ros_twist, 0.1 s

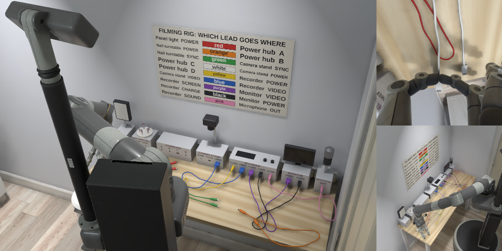R 603 389 45, 2 10 -99, -86 51 3, 0, tips 0 -13 158, 30 111 168, 0 9 160, -30 115 165. Base. Camera -809 -318 1312, 79 17 -59, 16 -99 -6

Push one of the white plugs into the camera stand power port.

twist: {linear: {x: -0.003, y: -0.008, z: 0.012}, angular: {x: 0.00, y: 0.00, z: 0.00}}
gripper: {position: 0.000}
thumb: {thumb_x: 0.000, thumb_y: 0.011, thumb_z: -0.001}
index: {index_x: 0.000, index_y: -0.013, index_z: 0.007}
middle: {middle_x: 0.000, middle_y: -0.010, middle_z: -0.010}
ring: {ring_x: 0.000, ring_y: -0.016, ring_z: 0.017}
cmd_vel: {linear: {x: 0.000, y: 0.000}, angular: {z: 0.00}}
